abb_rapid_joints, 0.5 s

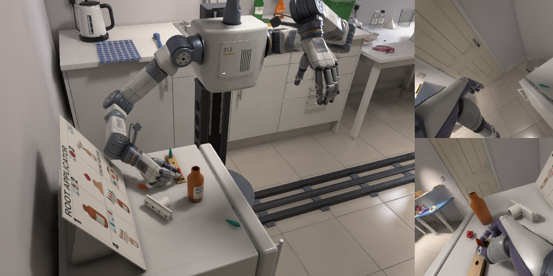R joints -14 49 19 99 110 -61 3, 455 -354 878, 0 87 -49, 100 0 -1, 2, tips 15 34 124, 16 58 126, 6 44 66, -10 41 58, -22 41 53. L joints 109 8 -71 68 67 -98 56, 625 -17 1226, 0 0 -100, -100 0 0, 96, tips 15 12 123, 21 -106 124, 4 -106 125, -13 -107 122, -28 -104 102. Torso joints 659. Base. Camera 1301 -581 1638, -76 30 -57, 35 94 3
T_ROB_R: MoveAbsJ [-14.0,48.6,18.8,98.5,109.9,-61.1,3.1], vmax, fine, tool0;
T_ROB_R: g_MoveTo 2.4;
T_ROB_R: Set_thumb [15.4,33.9,124.4];
T_ROB_R: Set_index [16.3,58.4,126.1];
T_ROB_R: Set_middle [6.3,44.1,66.3];
T_ROB_R: Set_ring [-10.3,41.2,58.5];
T_ROB_R: Set_little [-21.6,40.6,53.2];
T_ROB_L: MoveAbsJ [108.9,7.7,-70.9,68.5,67.1,-98.1,56.2], vmax, fine, tool0;
T_ROB_L: g_MoveTo 96.0;
T_ROB_L: Set_thumb [15.1,12.0,123.1];
T_ROB_L: Set_index [21.1,-105.7,124.2];
T_ROB_L: Set_middle [4.0,-106.2,125.3];
T_ROB_L: Set_ring [-12.5,-106.9,121.5];
T_ROB_L: Set_little [-28.1,-104.4,102.2];
Set_torso [659.3];
Set_base [0.0,0.0,0.0];

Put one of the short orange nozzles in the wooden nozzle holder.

T_ROB_R: MoveAbsJ [-14.0,48.6,18.7,98.4,109.9,-61.1,2.9], vmax, fine, tool0;
T_ROB_R: g_MoveTo 10.9;
T_ROB_R: Set_thumb [15.3,26.4,124.5];
T_ROB_R: Set_index [15.6,66.4,125.7];
T_ROB_R: Set_middle [6.3,44.1,67.2];
T_ROB_R: Set_ring [-10.4,41.3,59.4];
T_ROB_R: Set_little [-21.4,40.6,54.2];
